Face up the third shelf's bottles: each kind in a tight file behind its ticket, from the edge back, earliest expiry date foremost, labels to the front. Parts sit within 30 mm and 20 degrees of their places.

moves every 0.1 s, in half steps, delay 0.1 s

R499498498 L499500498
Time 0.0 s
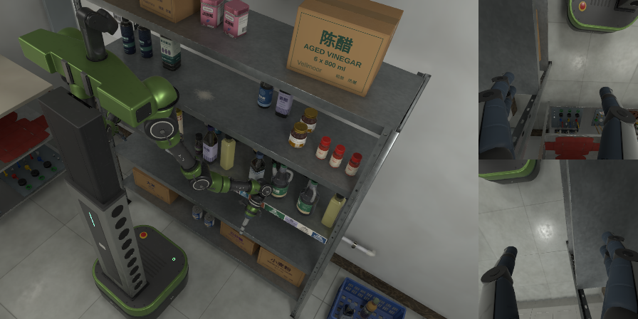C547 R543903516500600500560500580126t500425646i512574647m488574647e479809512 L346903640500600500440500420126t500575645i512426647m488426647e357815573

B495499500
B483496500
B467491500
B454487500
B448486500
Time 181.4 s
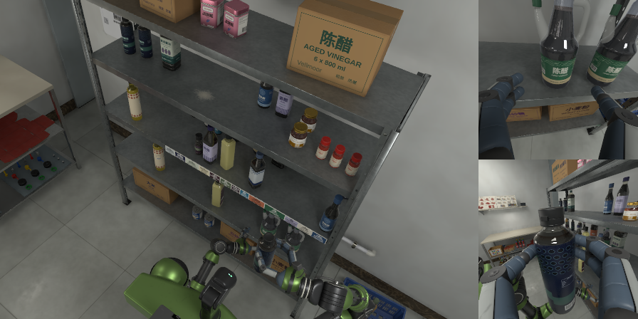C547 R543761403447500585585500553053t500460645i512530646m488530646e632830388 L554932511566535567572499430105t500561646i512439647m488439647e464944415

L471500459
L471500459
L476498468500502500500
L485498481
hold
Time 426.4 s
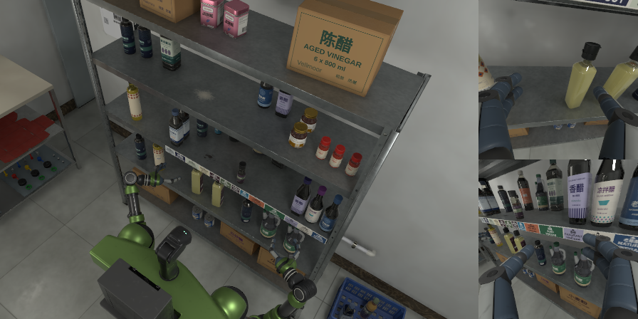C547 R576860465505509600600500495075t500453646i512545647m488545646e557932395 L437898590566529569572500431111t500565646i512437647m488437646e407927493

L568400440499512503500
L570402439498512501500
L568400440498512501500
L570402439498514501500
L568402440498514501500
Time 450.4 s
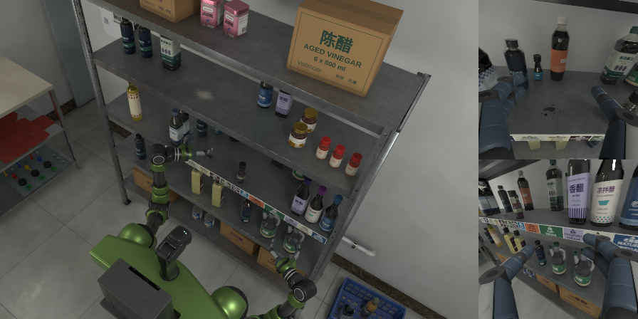C547 R576860465505509600600500495075t500453646i512545647m488545646e557932395 L479822577558521578580500440104t500561645i512440647m488440647e430894524

L584498610
L581498607
L577500600
L561498577
L543498553
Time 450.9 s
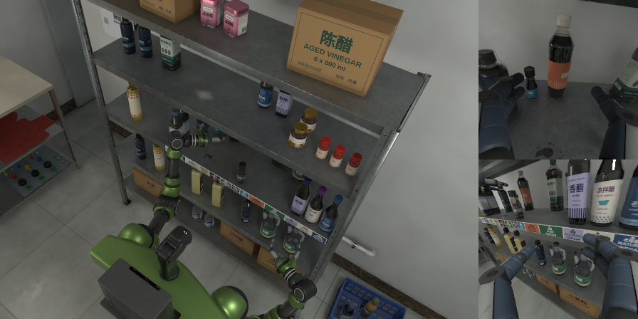C547 R576860465505509600600500495075t500453646i512545647m488545646e557932395 L496822600558521578580500441104t500561645i512440647m488440647e440885527

L523498528
L511498512
L504498502
hold
hold
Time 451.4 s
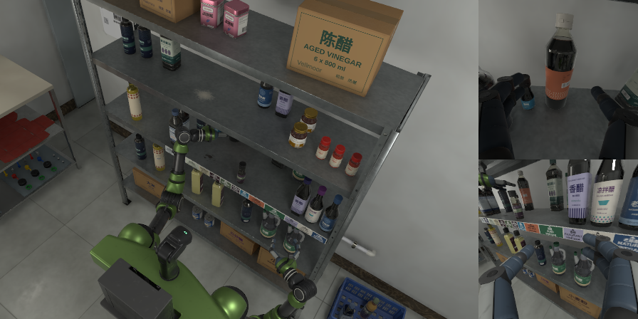C547 R576860465505509600600500495075t500453646i512545647m488545646e557932395 L502822608558521579581500441104t500561645i512440647m488440647e443881527

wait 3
L501498497
hold
hold
L505498504
L512500514500502500500
L524500532
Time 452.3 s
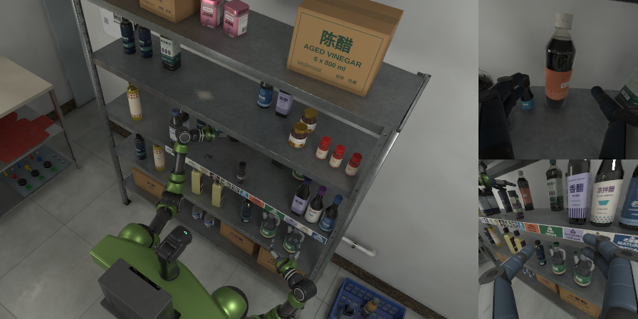C547 R576860465505509600600500495075t500453646i512545647m488545646e557932395 L503822608558521579581500441104t500561645i512440647m488440647e444881527

L534498547500504500500
L540496553
L540498553502504499500
L537498548
L533498543
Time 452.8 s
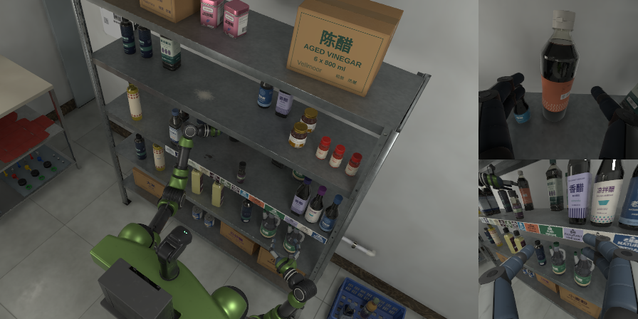C547 R576860465505509600600500495075t500453646i512545647m488545646e557932395 L510822617560521577579500439104t500561645i512440647m488440647e446874529

L530498538500500500500
L529498536
L528498534
L526498531
L521496524
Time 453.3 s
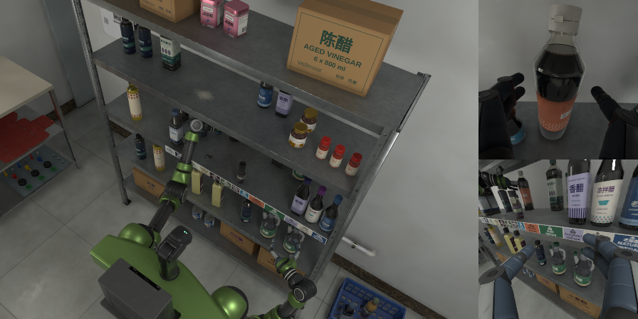C547 R576860465505509600600500495075t500453646i512545647m488545646e557932395 L517822626560521577579500438104t500561645i512440647m488440647e449864530

L514498517
hold
hold
hold
Lt500495500i500503500m500504500
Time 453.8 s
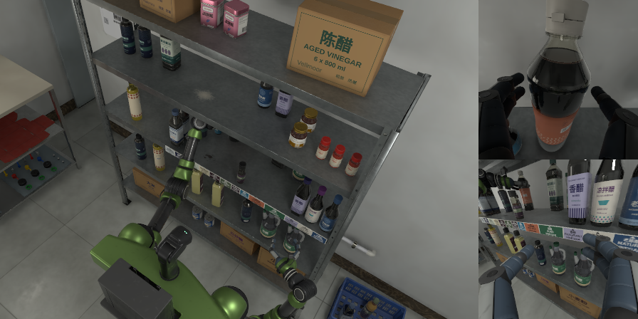C547 R576860465505509600600500495075t500453646i512545647m488545646e557932395 L520822630560521577579500438104t500561645i512440647m488440647e450859530

Li500504500m500505500
Lt500494500i500504500
Lt500494500i500504500m500505500
Lt500494500i500504500m500505500
Lt500494500i500504500m500505500
Lt500494500i500505500m500505500
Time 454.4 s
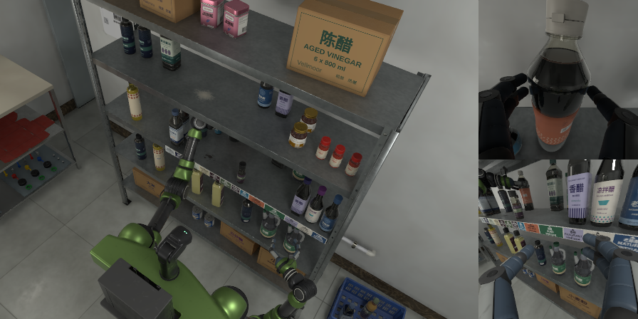C547 R576860465505509600600500495075t500453646i512545647m488545646e557932395 L520822630560521577579500438090t500553645i512446647m488447647e450859530

Lt500494500i500505500m500505500
Lt500495500i500505500m500505500
Lt500494500i500505500m500505500
Lt500499500i500505500m500505500
Li500505500m500501500
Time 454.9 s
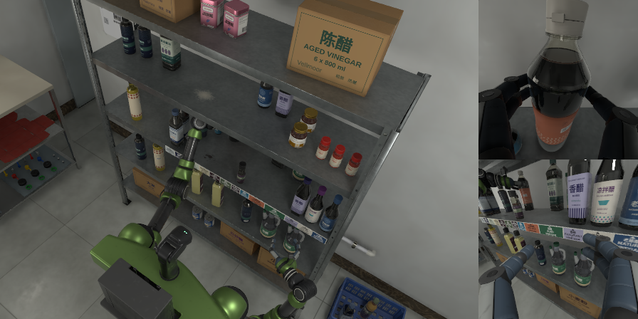C547 R576860465505509600600500495075t500453646i512545647m488545646e557932395 L520822630560521577579500438076t500545645i512453647m488453647e450859530

Lt500492500i500505500m500505500
Lt500476497i500516499m500517499
Lt500462490i500527496m500529496
Lt500459487i500531494m500532494
Lt500459487i500533494m500534494
L496492498i500534493m500534493
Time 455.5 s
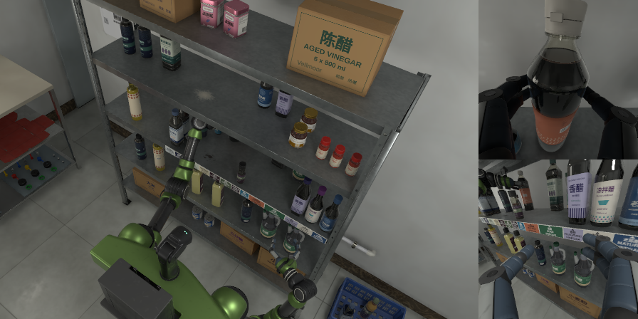C547 R577860465505509600600500495075t500453646i512545647m488545646e557932395 L520822630560521577579500438069t500541645i512455646m488455647e450859530

L496488498t500462488m500534493
L496478498
L498468497
L498464494
L499466491
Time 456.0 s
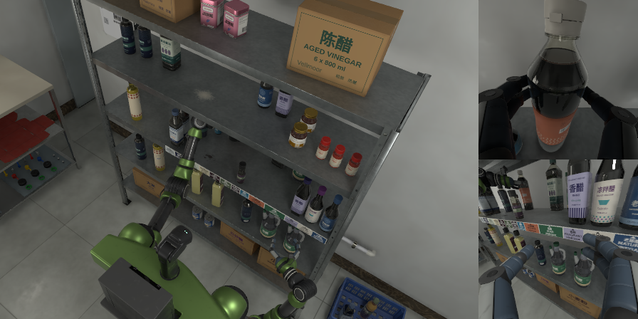C547 R576860465505509599600500495075t500453646i512545647m488545646e557932395 L520820631560522577579500438067t500540644i512456646m488456646e450856531

L499474491
hold
hold
hold
hold
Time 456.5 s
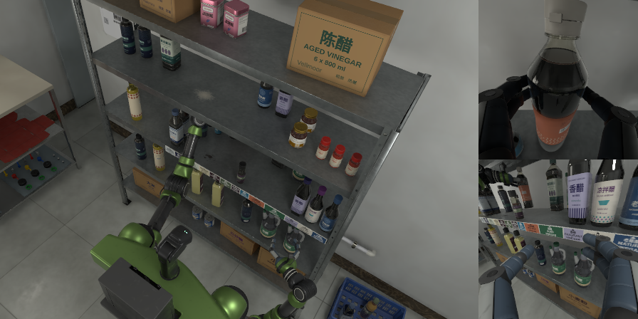C547 R576860465505509600600500495075t500453646i512545647m488545646e557932395 L520817631560521577579500438067t500540644i512456646m488456646e450855531

hold
L498490494
L497490492
hold
hold
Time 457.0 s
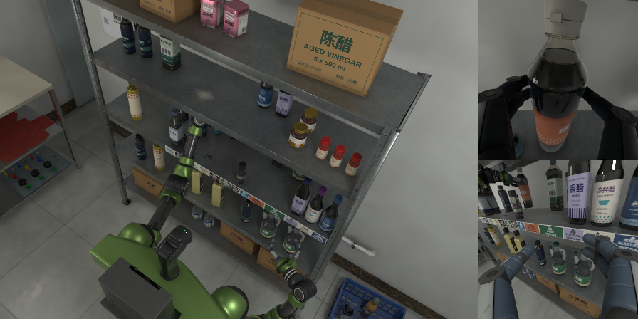C547 R576860465505509599600500495075t500453646i512545647m488545646e557932395 L520817630560521577579500438067t500540644i512456646m488456646e450855531

hold
L492492488
L484492477
L470492460
L458492444
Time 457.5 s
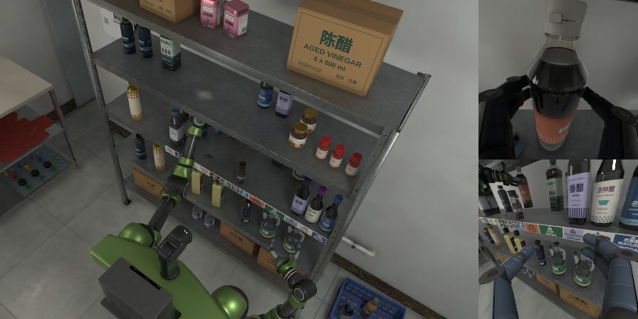C547 R576860465505509599600500495075t500453646i512545647m488545646e557932395 L519817629560521577579500438067t500540644i512456646m488456646e450856531

L446492430
L439492420
L429494408
L422494398
L415494391
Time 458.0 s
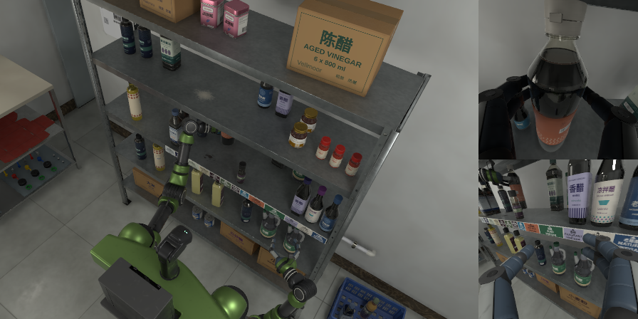C547 R576860465505509599600500495075t500453646i512545647m488545646e557932395 L508817616560521577579500439067t500540644i512456646m488456646e446871530

L412494388
L411494386
L411494386
L413494385
L411496386
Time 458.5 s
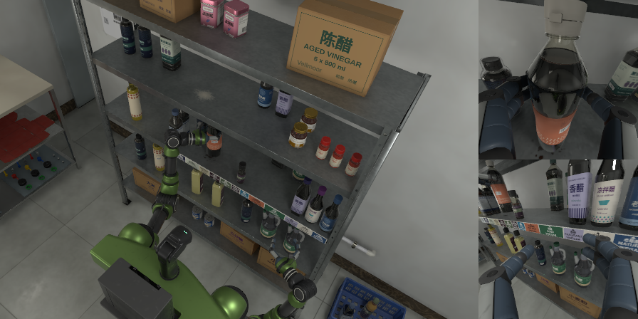C547 R576860465505509600600500495075t500453646i512545647m488545646e557932395 L490816593560521577579500439067t500540644i512456646m488456646e437884528

L411496386
L410500392
L415514410
L420536438501500502500
L427564477
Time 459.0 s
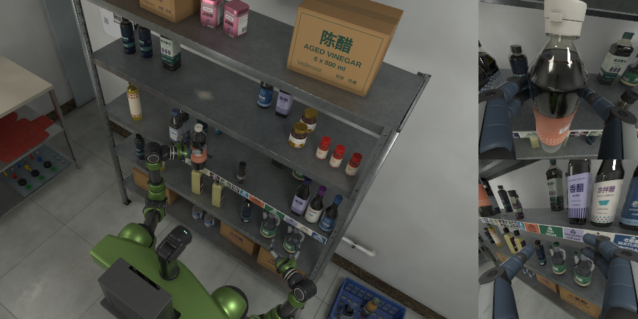C547 R576860465505509600600500495075t500453646i512545647m488545646e557932395 L472817570560520577579500439067t500540644i512456646m488456646e423891526

L431588508500498500500
L434606530
L434614537500496500500
L435614539500496500500
L435614539
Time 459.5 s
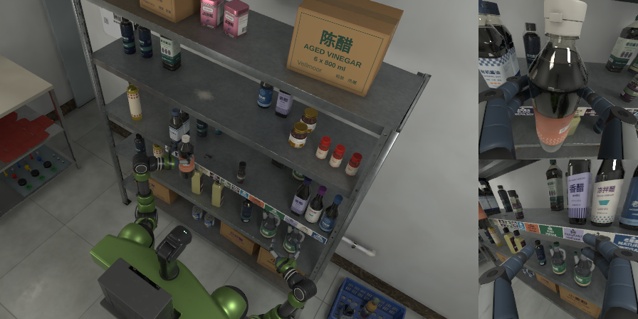C547 R576860465505509599600500495075t500453646i512545647m488545646e557932395 L457836571559521578580500439067t500540644i512456646m488456646e412907515

L436612538500496500500
L436614538
L436612538500496500500
L436612538501496502500
L438612537501496502500
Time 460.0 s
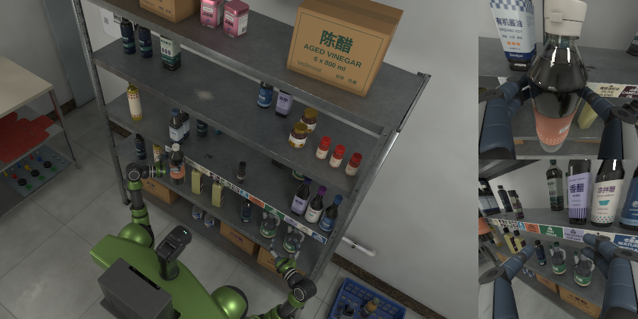C547 R576860465505509599600500495075t500453646i512545647m488545646e557932395 L443862580557521579581500441067t500540644i512456646m488456646e407922500

L438612537501496502500
L439612539500496500500
L437610540
L438608537500496500500
L443600534
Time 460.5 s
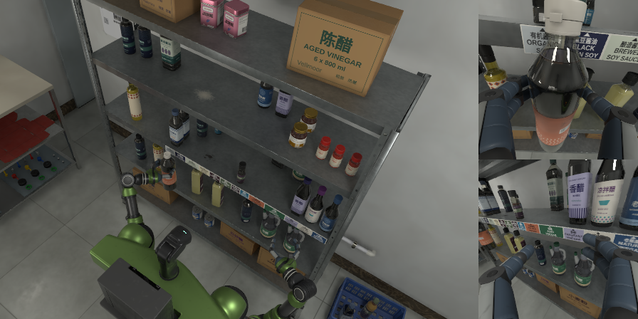C547 R576860465505509599600500495075t500453646i512545647m488545646e557932395 L428890590555521581583500444067t500540644i512456646m488456646e405930488

L455578526501496502500
L468554517
L483526507
hold
hold
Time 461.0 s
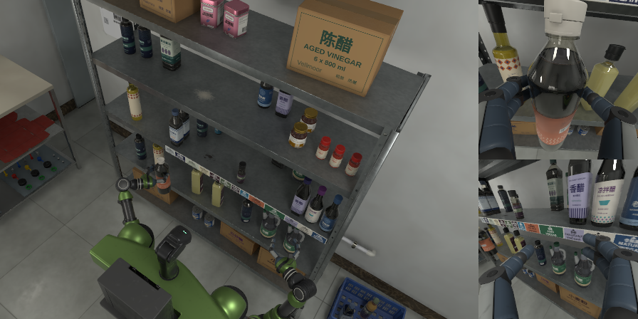C547 R576860465505509599600500495075t500453646i512545647m488545646e557932395 L420905595554521582584501445067t500540644i512456646m488456646e404931486

hold
L501492497
hold
L505492504502500499500
L512492514
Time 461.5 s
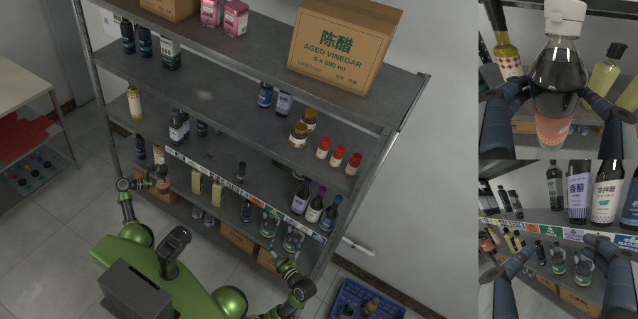C547 R576860465505509599600500495075t500453646i512545647m488545646e557932395 L420905595553521582584501445067t500540644i512456646m488456646e404931486

L526492535
L542492559
L552492574
L553492575500498500500
L549492569
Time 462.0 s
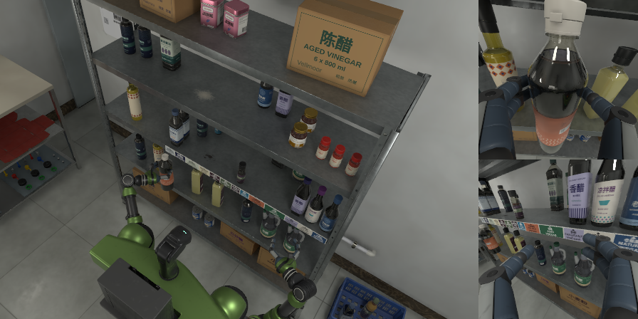C547 R576860465505509599600500495075t500453646i512545647m488545646e557932395 L426905604554520582584500445067t500540644i512456646m488456646e405927492

L542490559
L535494549
L531498542
L526504535
L521512527
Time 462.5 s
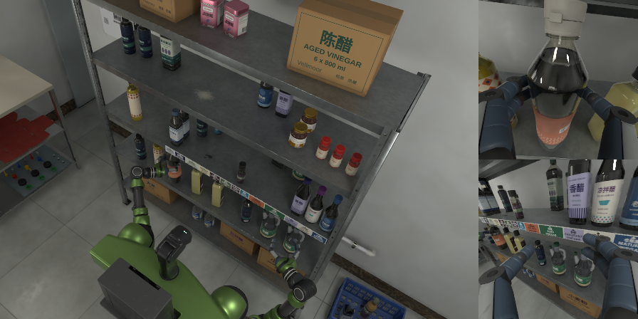C547 R576860465505509599600500495075t500453646i512545647m488545646e557932395 L435905617553521582584500446067t500540644i512456646m488456646e408921501

L514514517
L510514508
L504508502502500499500
hold
L501496497
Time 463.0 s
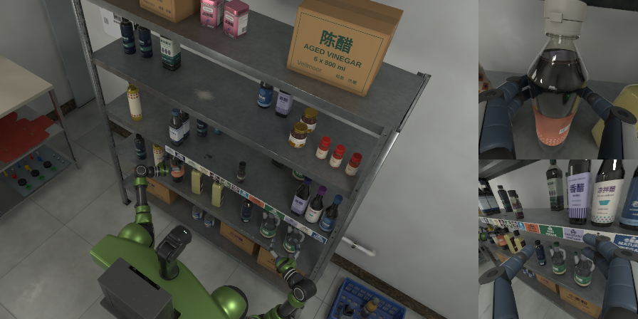C547 R576860465505509599600500495075t500453646i512545647m488545646e557932395 L438909622553521582584500446067t500540644i512456646m488456646e409920503

L499494496
L501496497t500480496i500517498m500517498
L501496497500500500500t500501500i500501500m500500501
Lt500501500i500499500m500499500
Lt500502500i500497500m500497500
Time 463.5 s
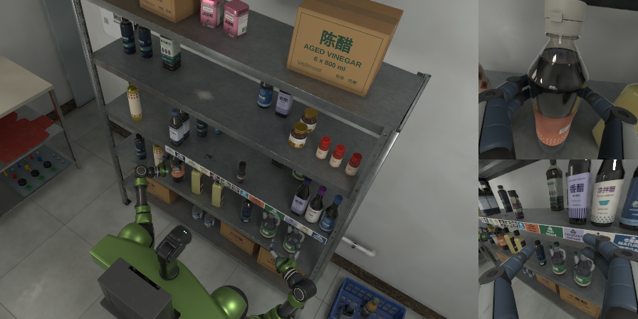C547 R576860465505509599600500495075t500453646i512545647m488545646e557932395 L438910622553520582584500446069t500542644i512455646m488455646e409920503

Lt500502500i500497500m500497500
Lt500508500i500493500m500493500
Lt500516501i500486500m500487500
Li500490500m500490500
Lt500508501i500496500m500496500
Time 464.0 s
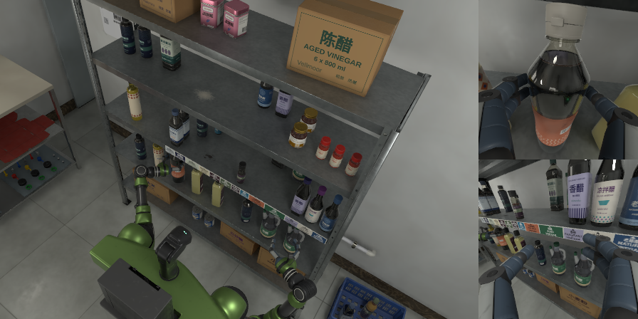C547 R576860465505509600600500495075t500453646i512545647m488545646e557932395 L438910622553520582584500446094t500555645i512444647m488444647e409920504

Lt500501500
hold
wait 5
L500500500
hold
hold
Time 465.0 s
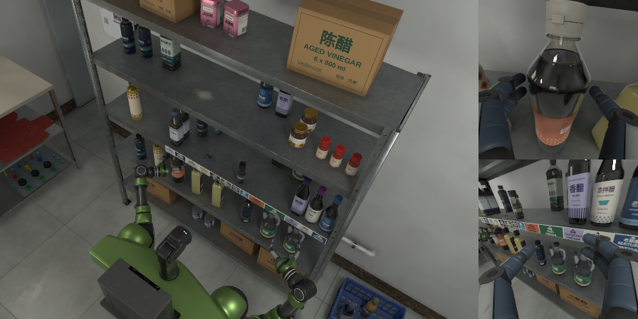C547 R576860465505509600600500495075t500453646i512545647m488545646e557932395 L438910622553520582584500446099t500558645i512442647m488443647e409920504

hold
L496496491
L489496481
L477498462
L467498447
L457498432
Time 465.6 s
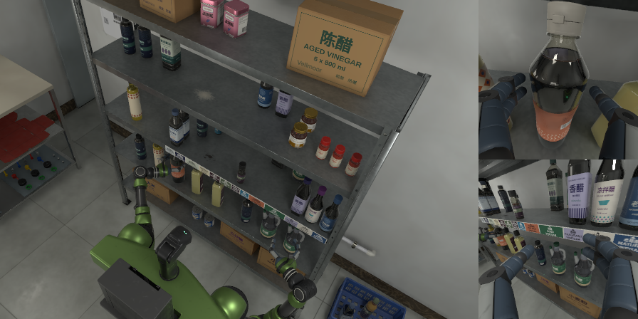C547 R576860465505509600600500495075t500453646i512545647m488545646e557932395 L437910620553520582584500446099t500558645i512442647m488443647e409921502

L455494422
L466486414498496501500
L486474411498490501500
L521458413497482502500
L553442418495474503500t500495500i500504500m500503500
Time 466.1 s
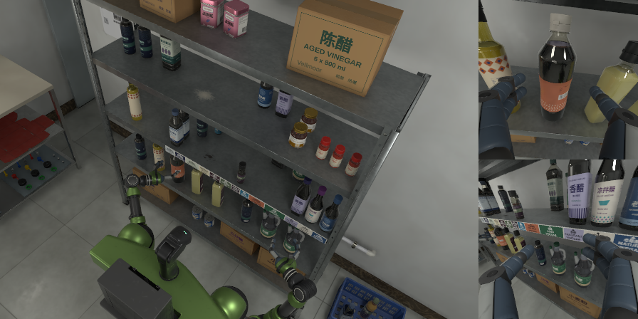C547 R576860465505509600600500495075t500453646i512545647m488545646e557932395 L429908604551521583585500448099t500558645i512442647m488443647e408929490

L580430422493470504500t500488500i500512500m500511500
L590426423493468504500t500488500i500512500m500511500
L592424421494466502500t500488500i500512500m500511500
L589422421494466502500t500495500i500505500m500510500
L588422419494466502500t500495500i500505500m500505500
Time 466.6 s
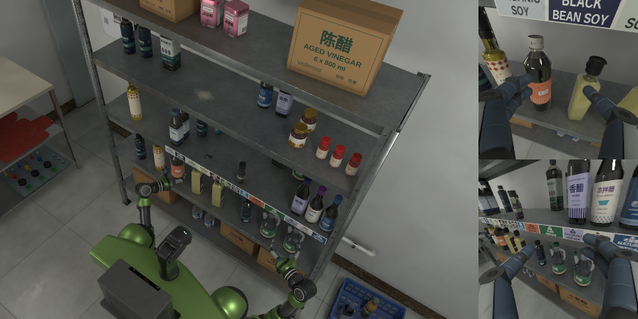C547 R576860465505509600600500495075t500453646i512545647m488545646e557932395 L446894586529527592595500470073t500545645i512455647m488454647e419937477

L584424417493466500500t500497500i500504500m500505500
L583426415493466500500t500490499i500507499m500505499
L583424415493466500500t500498500i500503500m500502500
L584424417491466501500t500490499i500508499m500508499
L587424422491466501500t500503500i500499500m500499500
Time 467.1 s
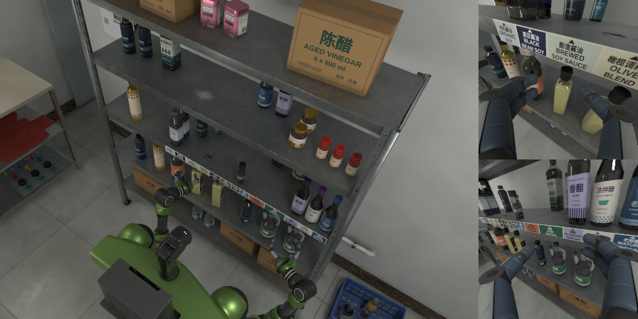C547 R576860465505509600600500495075t500453646i512545647m488545646e557932395 L462880570507532594600501492059t500537645i512461646m488461646e430937478

L589424428492466498500
L592424433492466498500
L592426443492466498500
L590432459492470498500
L574448489494476499500
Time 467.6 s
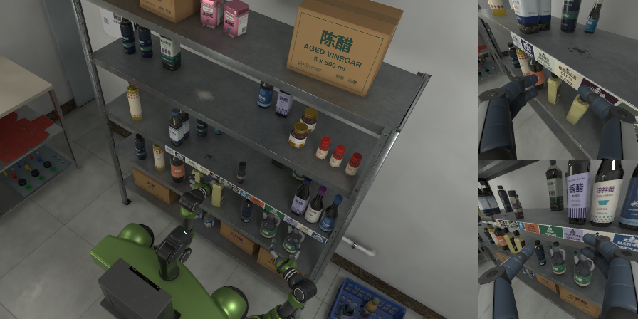C547 R577860465505509600600500495075t500453646i512545647m488545646e557932395 L483862554482539590598501519062t500540645i512461646m488461646e464922485

L554464519497484499500
L532480551499490498500
L518492570
L509498581
L508500584
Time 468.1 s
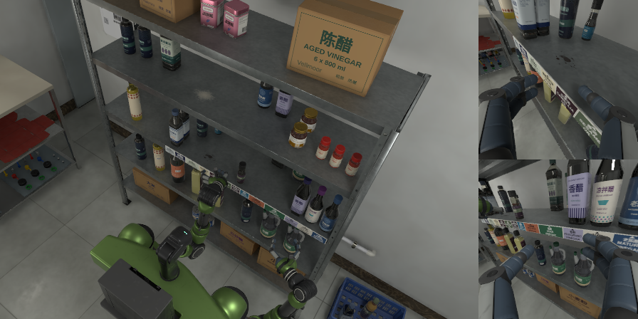C547 R577860465505509600600500495075t500453646i512545647m488545646e557932395 L493856559473541587596500529062t500540645i512461646m488461646e471915488

L508498584
L508498584
L507498582
L508498584
L508500584
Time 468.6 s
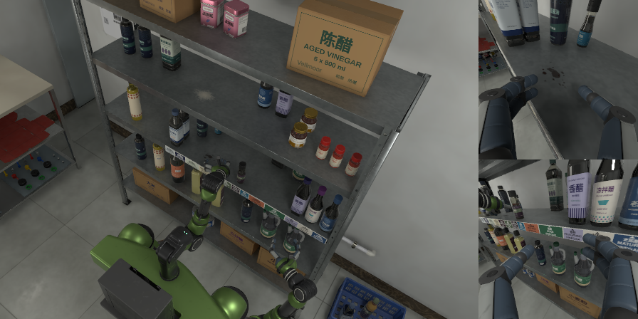C547 R577860465505509600600500495075t500453646i512545647m488545646e557932395 L495856579473541587596500529062t500540645i512461646m488461646e468910497

L508498584
L509500581
L509498581
L509500581
L507498582
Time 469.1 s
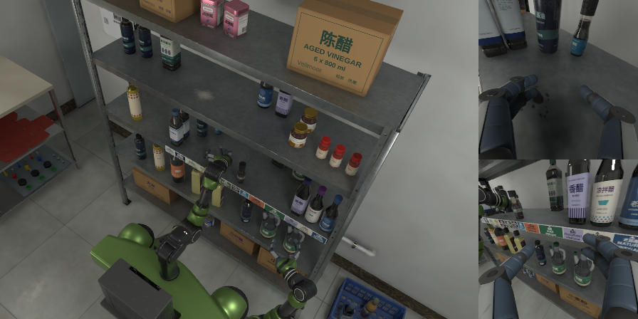C547 R577860465505509600600500495075t500453646i512545647m488545646e557932395 L497857595473541587596500529062t500540645i512461646m488461646e467905503

L508498579
L509498574
L505498557
L504498538
L502498521
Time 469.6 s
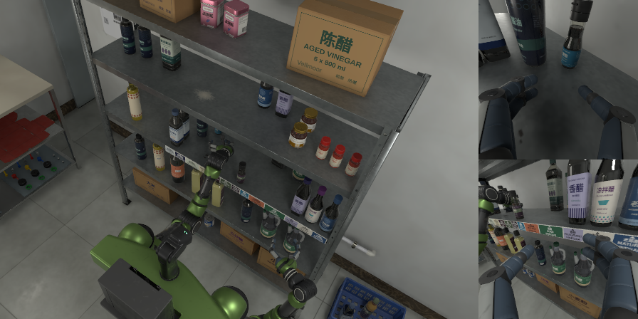C547 R577860465505509600600500495075t500453646i512545647m488545646e557932395 L499857612473541587596500529062t500540645i512461646m488461646e466897510

L499498510
hold
hold
hold
hold
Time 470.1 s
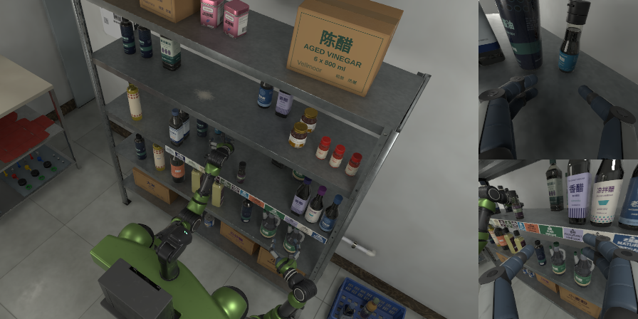C547 R577860465505509600600500495075t500453646i512545647m488545646e557932395 L499857615474541587596500529062t500540645i512461646m488461646e465896511

hold
hold
L497500499
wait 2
L498500508
L501498519
L502498539
L505498554500498500500
L505500564
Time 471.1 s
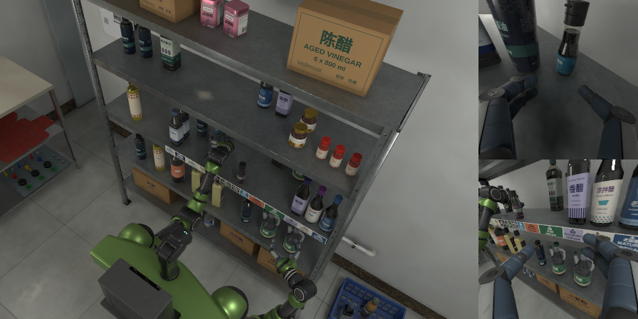C547 R577860465505509600600500495075t500453646i512545647m488545646e557932395 L500857619473541587596500529062t500540645i512461646m488461646e465894512

L501498567
L495500561
L491498554
L487498545
L486498541
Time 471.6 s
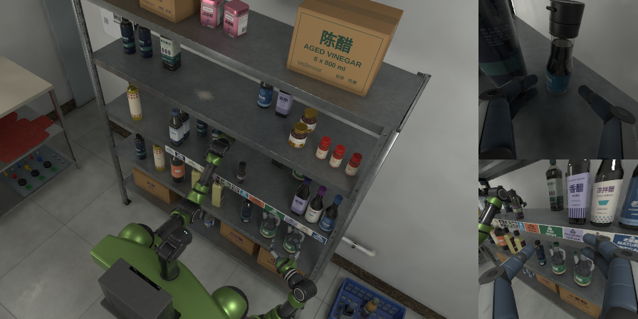C547 R577860465505509600600500495075t500453646i512545647m488545646e557932395 L500857633472541587595500530062t500540645i512461646m488461646e464885517

L487498531
L490498521
L495498511
hold
hold
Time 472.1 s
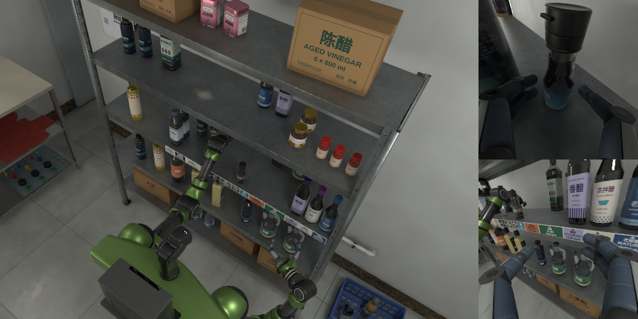C547 R576860465505509600600500495075t500453646i512545647m488545646e557932395 L498857638473541587595500530062t500540645i512461646m488461646e463881520

Lt500496500i500504500m500504500
Lt500495500i500505500m500505500
hold
Lt500495500i500505500m500505500
Lt500495500i500504500m500505500
Li500504500m500505500
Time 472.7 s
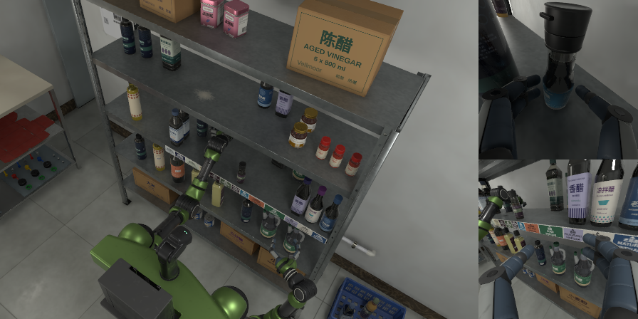C547 R577860465505509600600500495075t500453646i512545647m488545646e557932395 L498857639473541587595500530053t500535645i512466646m488465646e463881520

Lt500496500i500504500m500505500
Lt500496500i500504500m500505500
Lt500496500i500504500m500505500
Lt500496500i500504500m500505500
Lt500501500i500504500m500499500
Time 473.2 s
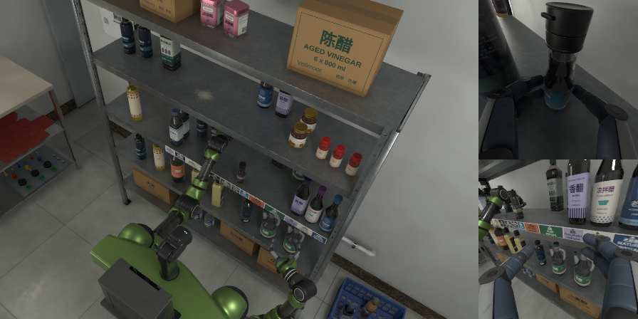C547 R576860465505509600600500495075t500453646i512545647m488545646e557932395 L498857639473541587595500530041t500529645i512471646m488472646e463881520

Li500504500m500499500
Lt500497500i500501500m500503500
Lt500489498i500505499m500508499
Lt500483495i500510497m500513497
Lt500482494i500512496m500514496
